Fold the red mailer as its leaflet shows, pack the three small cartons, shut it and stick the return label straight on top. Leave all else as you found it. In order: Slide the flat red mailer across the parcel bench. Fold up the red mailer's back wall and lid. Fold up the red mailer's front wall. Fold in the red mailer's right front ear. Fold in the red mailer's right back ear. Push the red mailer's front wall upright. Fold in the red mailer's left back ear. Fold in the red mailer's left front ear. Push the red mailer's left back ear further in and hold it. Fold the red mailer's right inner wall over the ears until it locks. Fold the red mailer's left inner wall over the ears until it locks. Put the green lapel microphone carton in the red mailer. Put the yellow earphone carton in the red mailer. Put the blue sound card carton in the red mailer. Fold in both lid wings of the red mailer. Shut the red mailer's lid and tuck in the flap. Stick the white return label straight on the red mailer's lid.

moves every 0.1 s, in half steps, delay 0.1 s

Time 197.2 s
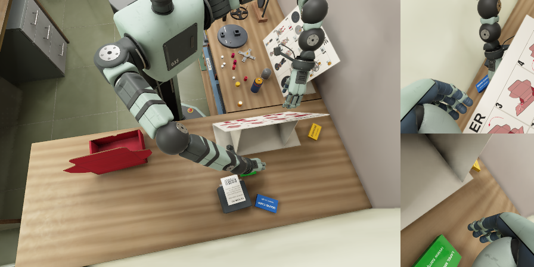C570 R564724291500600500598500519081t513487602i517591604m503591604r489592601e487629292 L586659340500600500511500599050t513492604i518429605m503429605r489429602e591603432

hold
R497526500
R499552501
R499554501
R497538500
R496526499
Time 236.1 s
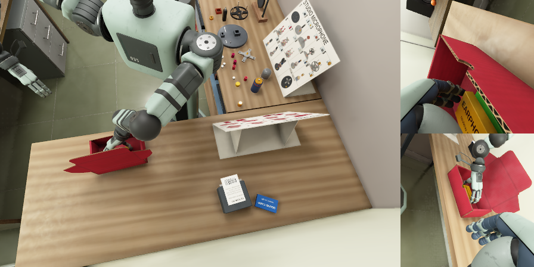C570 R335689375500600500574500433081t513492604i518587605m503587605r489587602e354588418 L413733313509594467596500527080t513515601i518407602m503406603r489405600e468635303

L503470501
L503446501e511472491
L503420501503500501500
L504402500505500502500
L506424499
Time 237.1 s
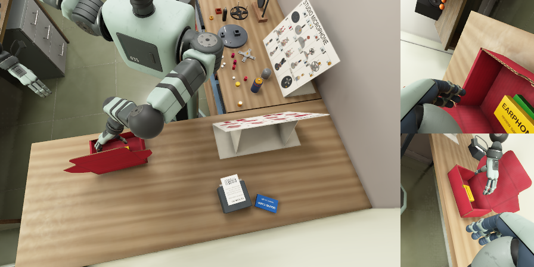C570 R335689375500600500574500433081t513492604i518587605m503587605r489587602e354588418 L413712313508595470596500527080t513515601i518407602m503406603r489405600e472621300

hold
L507500501
hold
hold
L504454500503498501500t500499501i500499500m500501501e513476494
L504408500505498502500t500495502i500503502m500504502r500504502
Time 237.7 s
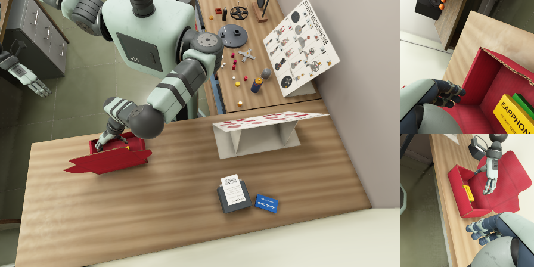C570 R335689375500600500574500433081t513492604i518587605m503587605r489587602e354588418 L414712313509595470596500527080t513515601i518407602m503406603r489405600e474619299

L505390498507498501500t500492503i500506503m500508502r500507502
L506390499507498501500i500510503m500510501r500510502
L502390495505498502500t500496501i500505502m500504500r500509501e536432502
L497394488505498502500m500504500e540442502
L505398476508496503500i500503500m500503500e550446500
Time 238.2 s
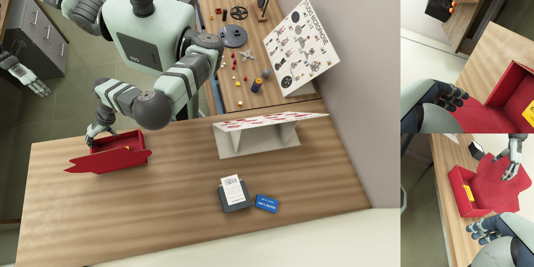C570 R335689375500600500574500433081t513492604i518587605m503587605r489587602e354588418 L414685312507597475596500529080t513507604i518415605m503415605r489415602e481602299

L521402463508492503500t500499500i500505500e564452496
L539426444507490501500t500497500i500503500m500501500e573472488
L553452427505488502500t500491501m500502500e582492482
L564474416503488503500t500497500m501500500e585506480
L570490415503488501500e586514482
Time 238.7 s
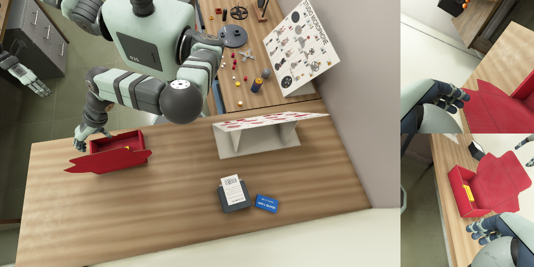C570 R335689375500600500574500433081t513492604i518587605m503587605r489587602e354588418 L420663300507598482593500536072t513503604i518418605m503418605r489418602e500592297

L576500419503486501500t500502500e584520487
L579500426503486501500e585520494
L583500431503488501500e587522499
L588498436501490502500m499500500e585524504
L594500440501488502500e585524511
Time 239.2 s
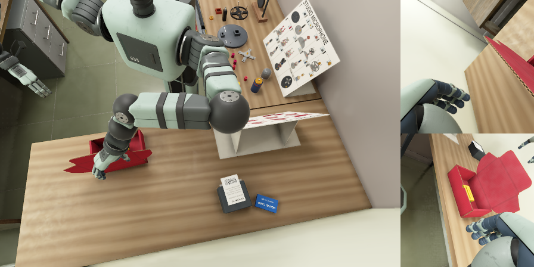C570 R335689375500600500574500433081t513492604i518587605m503587605r489587602e354588418 L441662278507599486588500547072t513503605i518418605m504418605r489418602e524597294

L596502445503488501500e582524517
L597500453503488501500e579526522
L602500458503488501500
L603500466503488501500
L606500469503488501500
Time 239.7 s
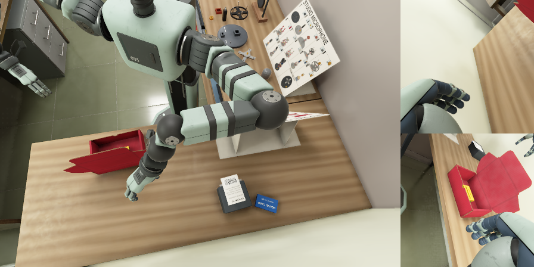C570 R335689375500600500574500433081t513492604i518587605m503587605r489587602e353588418 L467663264507599489582500557072t513503605i518418605m503418605r489418602e548604300

L608504477503486501500
L608506481503486501500
L608510488503484501500
L609516494503482501500
L609522500503482501500
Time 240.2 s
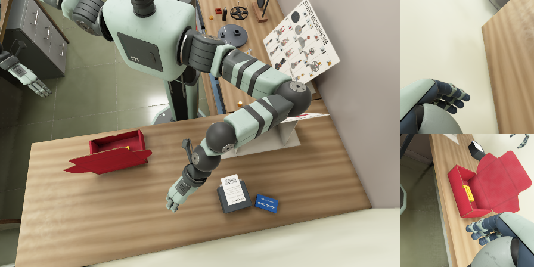C570 R335689375500600500574500433081t513492604i518587605m503587605r489587602e353588418 L498665258507600493573500568072t513503605i518418605m503418605r489418602e570615315

L606524504504482500500
L606528502505480502500
L604530498505478502500
L602532495504480500500
L604532489504480500500
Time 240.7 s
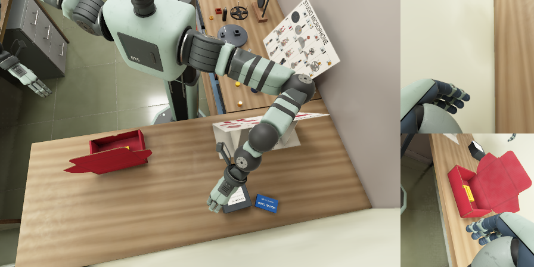C570 R335689375500600500574500433081t513492604i518587605m503587605r489587602e353588418 L524672258506600498561498579072t513503605i518418605m503418605r489418602e579625327

L605532487503480501500
L603530486503480503500
L603532486505480502500
L601534486504480500500
L597538488503482501500
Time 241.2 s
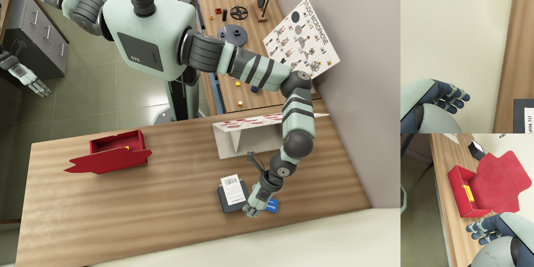C570 R336689375500600500574500433081t513492604i518587605m503587605r489587602e353588418 L553681254504600504545495589072t513503605i518418605m503418605r489418602e582632335

L594546490503484501500
L585562494503488501500
L575574496502490499500
L560586498
L548592501
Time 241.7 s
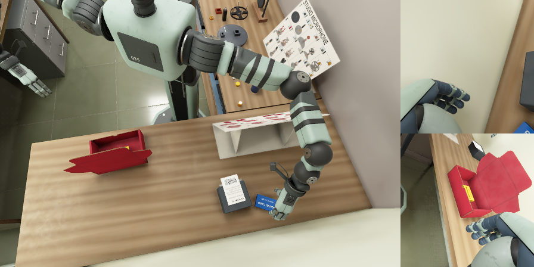C570 R336689375500600500574500433081t513492604i518587605m503587605r489587602e353588418 L577696252502600507533493594072t513503605i518418605m503418605r489418602e582633335

L527588501
L507582501
L498574501
L499564503498500501500
L499538503
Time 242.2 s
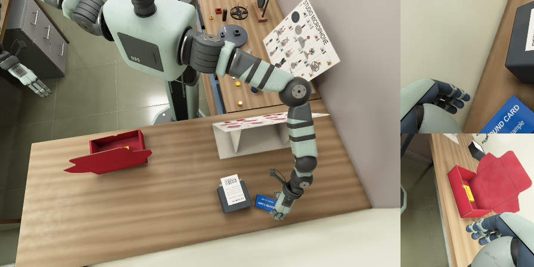C570 R336689375500600500574500433081t513492604i518587605m503587605r489587602e353588418 L583720252502600508532492594072t513503605i518418605m503418605r489418602e579630327

hold
hold
L499498503
L499498503
hold
